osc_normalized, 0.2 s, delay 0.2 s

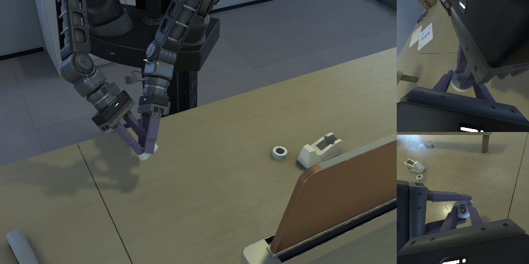R 586 214 119, 7 65 -76, 99 -14 -3, 30. L 587 220 109, 71 6 -70, -53 -62 -59, 57. Camera 1389 620 920, -73 -23 -65, -31 95 1

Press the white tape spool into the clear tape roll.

[-0.001, -0.027, 0.033, 0.000, 0.000, 0.000, 1.00, 0.000, 0.000, 0.000, 0.000, 0.000, 0.000, 0.15]
